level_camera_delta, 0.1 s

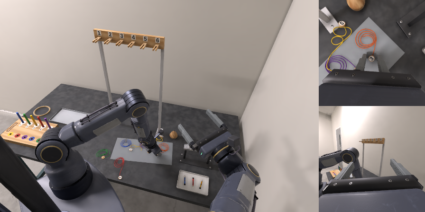R 139 454 457, -50 -17 85, 86 -16 48, 110. L 19 976 697, 33 92 22, 56 0 -83, 33. Camera 1001, 2 65 76, 100 -3 0

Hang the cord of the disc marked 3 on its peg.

R500500500 L501507502
